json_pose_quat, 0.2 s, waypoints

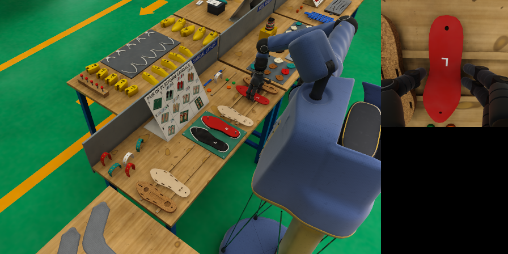R 409 -682 29, 0 0 -100, 21 98 0, 72, tips 0 -48 177, 15 47 179, -15 46 178. Base. Camera 52 930 1484, 30 -59 -74, -89 -46 0
{"arm": {"position": [0.409, -0.682, 0.029], "rotation": [0.002, -0.106, -0.994, -0.002], "gripper": 0.072, "thumb": [0.000, -0.048, 0.177], "index": [0.015, 0.047, 0.179], "middle": [-0.015, 0.046, 0.178]}, "base": [0.000, 0.000, 0.000]}

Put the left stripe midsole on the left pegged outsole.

{"arm": {"position": [0.409, -0.681, 0.022], "rotation": [0.001, -0.106, -0.994, -0.002], "gripper": 0.064, "thumb": [0.000, -0.046, 0.177], "index": [0.015, 0.046, 0.178], "middle": [-0.015, 0.045, 0.178]}}
